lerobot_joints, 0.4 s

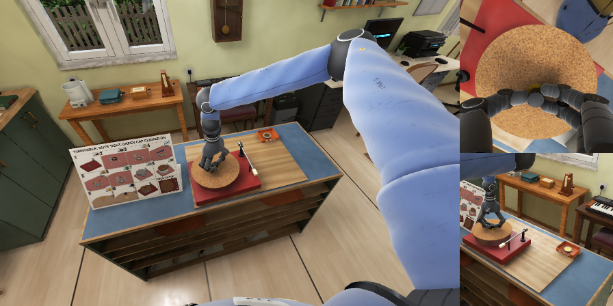R joints 96 19 -114 100 -67 1 40, 725 -11 983, 0 0 -100, -65 76 0, 20, tips 0 -25 158, 15 16 160, -15 19 160. Torso joints 863. Base. Head -7 46. Camera 137 -15 1680, 69 -8 -72, -12 -99 0
{"j1.pos": 95.9, "j2.pos": 19.0, "j3.pos": -114.3, "j4.pos": 100.4, "j5.pos": -67.4, "j6.pos": 1.2, "j7.pos": 39.8, "grip.pos": 13, "thumb_x.pos": 0.0, "thumb_y.pos": -24.8, "thumb_z.pos": 158.3, "index_x.pos": 15.2, "index_y.pos": 16.3, "index_z.pos": 159.8, "middle_x.pos": -15.2, "middle_y.pos": 18.5, "middle_z.pos": 160.4, "t1.pos": 863.2, "forward.pos": 0.0, "left.pos": 0.0, "turn_left.pos": 0.0, "pan.pos": -6.8, "tilt.pos": 45.8}

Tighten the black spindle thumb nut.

{"j1.pos": 92.4, "j2.pos": 20.2, "j3.pos": -108.5, "j4.pos": 99.7, "j5.pos": -72.5, "j6.pos": -1.3, "j7.pos": 83.9, "grip.pos": 3, "thumb_x.pos": 0.0, "thumb_y.pos": -18.1, "thumb_z.pos": 155.5, "index_x.pos": 15.2, "index_y.pos": 10.5, "index_z.pos": 157.1, "middle_x.pos": -15.2, "middle_y.pos": 11.8, "middle_z.pos": 157.7, "t1.pos": 858.5, "forward.pos": 0.1, "left.pos": -0.1, "turn_left.pos": 0.0, "pan.pos": -6.7, "tilt.pos": 45.8}
